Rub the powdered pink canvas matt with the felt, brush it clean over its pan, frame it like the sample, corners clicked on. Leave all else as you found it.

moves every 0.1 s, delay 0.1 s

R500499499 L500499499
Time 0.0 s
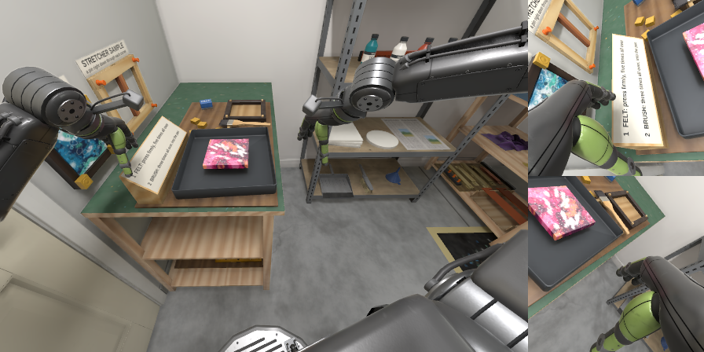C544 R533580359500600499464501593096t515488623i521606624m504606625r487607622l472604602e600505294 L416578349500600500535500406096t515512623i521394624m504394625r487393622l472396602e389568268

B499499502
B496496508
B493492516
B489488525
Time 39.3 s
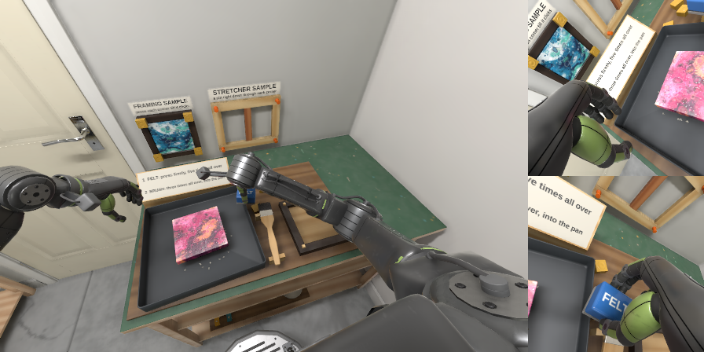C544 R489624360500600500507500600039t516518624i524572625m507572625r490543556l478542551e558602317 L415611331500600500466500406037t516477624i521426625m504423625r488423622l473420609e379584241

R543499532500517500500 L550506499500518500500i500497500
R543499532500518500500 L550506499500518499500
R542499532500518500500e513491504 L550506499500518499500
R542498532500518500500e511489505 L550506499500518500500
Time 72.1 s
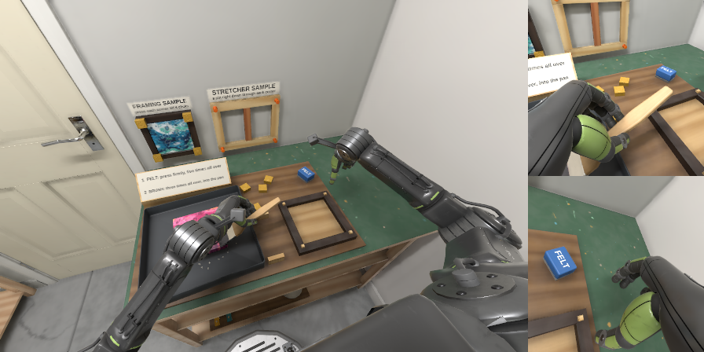C544 R560621378500600500537500593072t515503624i524590626m506590626r490540566l478539559e604588300 L497622336559578522520512403015t517469624i521437625m505441625r488444621l473416610e428622248

L521488508e518496516
L497479501
L477485494502500500500
L468500489e470498488
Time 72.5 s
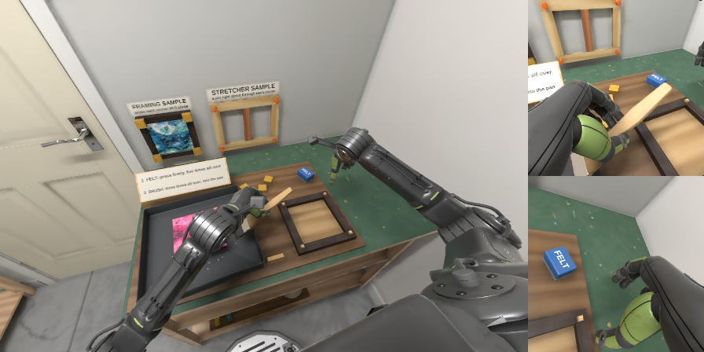C544 R560621377500600500537500593072t515503624i524590626m506590626r490540566l478539559e603588300 L498617337559578523520513403015t516469624i521437625m505440625r488443621l473416610e429621251

L469510489e469499484
L474515490e476501481
L469511488e475499478
L461504484e468495476
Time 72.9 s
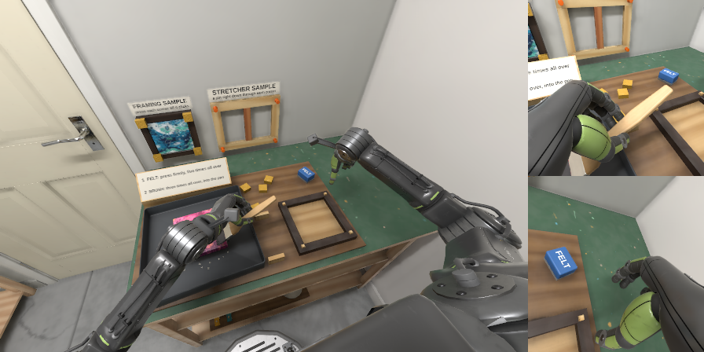C544 R560621378500600500537500593072t515503624i524590626m506590626r490540566l478539559e604588300 L485622333559577523520514403015t516469624i521437625m505441625r488444621l473416610e417621243

L455500482e464491474
L454499482e464488472
L455499483e465484472
L457498486e467482474
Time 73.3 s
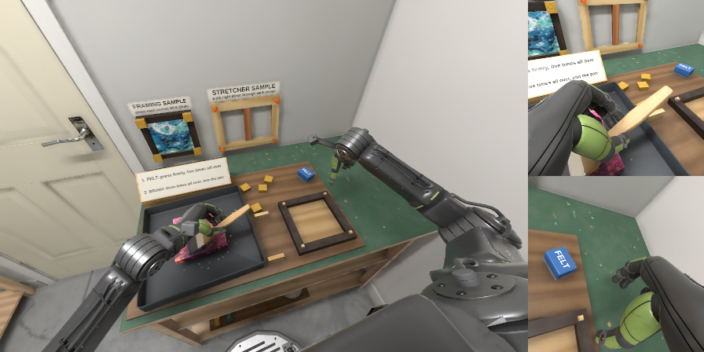C544 R560621378500600500537500593072t515503624i524590626m506590626r490540566l478539559e604588300 L464622325559578523520514403015t517469624i521437625m505441625r488444621l473416610e401615231

L461487499e472480490
L466478514e479479508
L473482530e489484522
L479492540e499489529
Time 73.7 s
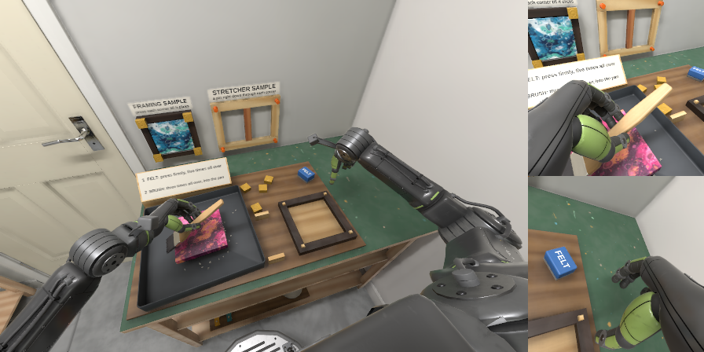C544 R561621378500600500537500593072t515503624i524590626m506590626r490540566l478539559e604588300 L451616331559577523520514403015t516469624i521437625m505440625r488443621l473416610e392607232

L485497540e504493530
L488499533e505494525
L493499518e503497514
L497498504501499500500
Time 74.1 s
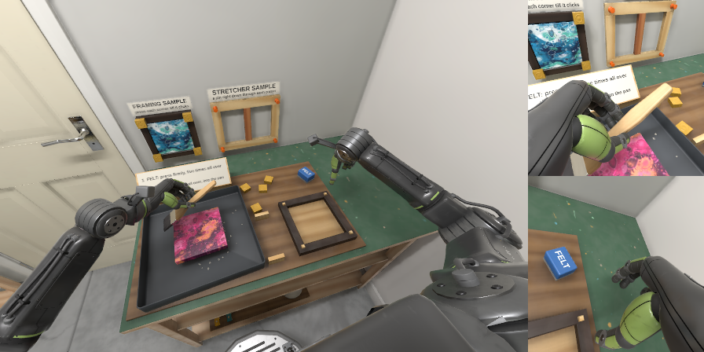C544 R561621377500600500537500593072t515503624i524590626m506590626r490540566l478539559e604588299 L446615345559577523520514403015t516469624i521437625m505440625r488443621l473416610e394605242

L499499498
hold
L500498499
L502494498500501501500
